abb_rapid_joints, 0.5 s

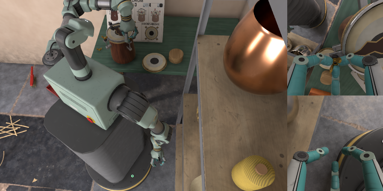R joints 17 19 -108 38 -134 47 117, 88 -314 333, -34 -25 -91, -28 95 -15, 36, tips 0 -26 146, 22 13 147, -22 13 147. L joints 98 34 -88 104 -121 115 116, 481 148 991, -1 0 -100, 11 99 0, 10, tips 0 15 132, 13 -7 131, -10 -4 131. Torso joints 338. Base. Camera -224 -482 1839, 42 33 -85, 56 -83 -4
T_ROB_R: MoveAbsJ [16.7,19.3,-108.2,38.2,-134.3,46.5,116.5], vmax, fine, tool0;
T_ROB_R: g_MoveTo 35.6;
T_ROB_R: Set_thumb [0.0,-25.7,146.4];
T_ROB_R: Set_index [22.3,12.9,146.7];
T_ROB_R: Set_middle [-22.5,12.9,146.7];
T_ROB_L: MoveAbsJ [97.6,34.4,-88.4,104.3,-120.7,115.4,115.8], vmax, fine, tool0;
T_ROB_L: g_MoveTo 10.4;
T_ROB_L: Set_thumb [0.0,14.6,131.9];
T_ROB_L: Set_index [12.6,-6.8,131.4];
T_ROB_L: Set_middle [-9.9,-4.2,130.7];
Set_torso [338.2];
Set_base [0.0,0.0,0.0];

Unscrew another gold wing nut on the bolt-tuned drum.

T_ROB_R: MoveAbsJ [16.6,19.3,-108.2,38.2,-134.4,46.5,116.6], vmax, fine, tool0;
T_ROB_R: g_MoveTo 35.8;
T_ROB_R: Set_thumb [0.0,-25.7,147.0];
T_ROB_R: Set_index [23.0,13.0,146.6];
T_ROB_R: Set_middle [-22.0,13.0,146.6];
T_ROB_L: MoveAbsJ [94.2,34.5,-83.3,104.6,-125.5,120.6,150.7], vmax, fine, tool0;
T_ROB_L: g_MoveTo 0.0;
T_ROB_L: Set_thumb [0.0,9.4,128.0];
T_ROB_L: Set_index [3.8,-1.9,125.3];
T_ROB_L: Set_middle [-2.7,-1.6,125.7];
Set_base [-0.1,-0.1,0.0];
